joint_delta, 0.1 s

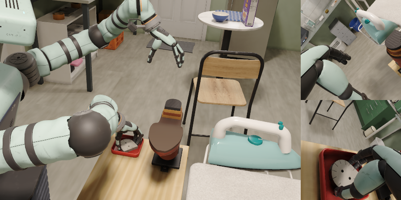R joints 125 34 -98 110 -137 64 -112, 499 87 16, 0 1 -100, 84 54 0, 49, tips 13 9 105, 18 71 105, 3 71 105. L joints 108 63 -41 90 118 -119 76, 613 184 279, 0 0 -100, -97 24 0, 81, tips 13 11 103, 18 -89 104, 3 -89 106. Torso joints 104. Base. Camera 510 -736 673, 6 86 -50, 100 -4 5

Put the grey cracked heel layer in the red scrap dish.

R499500500499500499499502t500499500i500501500m500502500 L500500500499500500500500t500500500i500500500m500500500 B500500500
